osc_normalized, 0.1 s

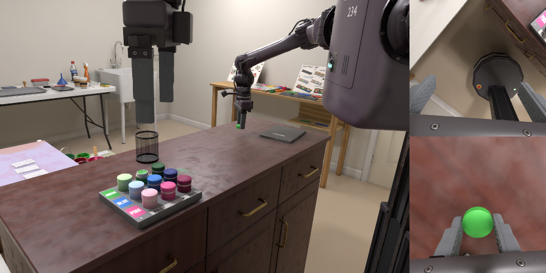R 287 -682 50, 1 -1 -100, 25 -97 1, 39. L 449 243 342, 0 0 -100, 0 -100 0, 110. Base. Camera 355 632 429, 7 -95 -32, -100 -8 3

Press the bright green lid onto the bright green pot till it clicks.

[0.072, 0.133, 0.013, 0.000, 0.000, 0.000, 0.46, 0.002, 0.002, -0.001, 0.000, 0.000, 0.000, -1.00, 0.000, 0.000, 0.000]
